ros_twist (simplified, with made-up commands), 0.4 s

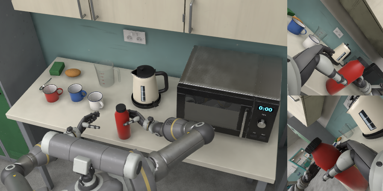R 598 -308 139, 35 94 0, 94 -35 -1, 81, tips 13 -11 103, 18 89 104, 3 89 106, -11 90 102, -24 88 85. L 641 -177 146, -30 -95 1, -95 30 -4, 81, tips 13 11 103, 17 -89 104, 4 -90 105, -11 -90 103, -23 -86 87. Camera -548 60 1368, 68 -29 -67, -43 -90 -5

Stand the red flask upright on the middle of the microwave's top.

right_twist: {linear: {x: 0.014, y: 0.031, z: -0.007}, angular: {x: 0.00, y: 0.00, z: 0.00}}
right_gripper: {position: 0.081}
right_thumb: {thumb_x: 0.000, thumb_y: 0.000, thumb_z: 0.000}
right_index: {index_x: 0.000, index_y: 0.000, index_z: 0.000}
right_middle: {middle_x: 0.000, middle_y: 0.000, middle_z: 0.000}
right_ring: {ring_x: 0.000, ring_y: 0.000, ring_z: 0.000}
right_little: {little_x: 0.000, little_y: 0.000, little_z: 0.000}
left_twist: {linear: {x: 0.000, y: 0.000, z: 0.000}, angular: {x: 0.00, y: 0.00, z: 0.00}}
left_gripper: {position: 0.081}
left_thumb: {thumb_x: 0.000, thumb_y: 0.000, thumb_z: 0.000}
left_index: {index_x: 0.000, index_y: 0.000, index_z: 0.000}
left_middle: {middle_x: 0.000, middle_y: 0.000, middle_z: 0.000}
left_ring: {ring_x: 0.000, ring_y: 0.000, ring_z: 0.000}
left_little: {little_x: 0.000, little_y: 0.000, little_z: 0.000}
